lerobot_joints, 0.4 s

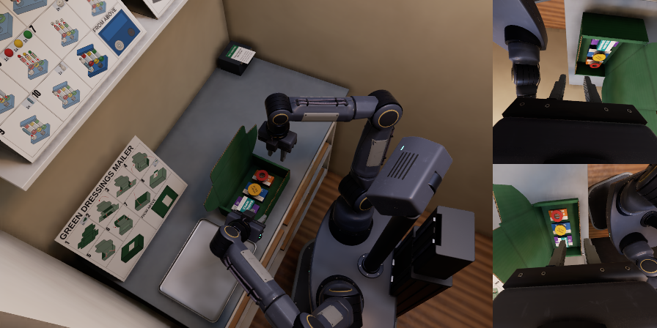R joints -37 -1 -12 84 -15 101 -53, 345 -194 261, 2 8 -100, -96 26 0, 34. L joints 15 18 46 95 13 70 -77, 369 -1 190, -18 -67 -72, 97 -26 0, 34. Torso joints 339. Base. Camera 180 424 1364, 20 -45 -87, -96 -25 -9
{"right_j1.pos": -36.7, "right_j2.pos": -0.8, "right_j3.pos": -12.4, "right_j4.pos": 84.2, "right_j5.pos": -14.9, "right_j6.pos": 101.3, "right_j7.pos": -52.9, "right_grip.pos": 31, "left_j1.pos": 14.9, "left_j2.pos": 18.0, "left_j3.pos": 46.2, "left_j4.pos": 95.3, "left_j5.pos": 12.7, "left_j6.pos": 70.4, "left_j7.pos": -77.5, "left_grip.pos": 31, "t1.pos": 339.1, "forward.pos": 0.0, "left.pos": 0.0, "turn_left.pos": 0.0}

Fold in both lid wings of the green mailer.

{"right_j1.pos": -27.5, "right_j2.pos": 2.4, "right_j3.pos": -20.3, "right_j4.pos": 76.2, "right_j5.pos": -14.7, "right_j6.pos": 101.8, "right_j7.pos": -71.0, "right_grip.pos": 31, "left_j1.pos": 7.8, "left_j2.pos": 29.4, "left_j3.pos": 43.0, "left_j4.pos": 71.1, "left_j5.pos": 5.2, "left_j6.pos": 83.9, "left_j7.pos": -72.5, "left_grip.pos": 31, "t1.pos": 339.1, "forward.pos": -0.1, "left.pos": -0.2, "turn_left.pos": 0.0}
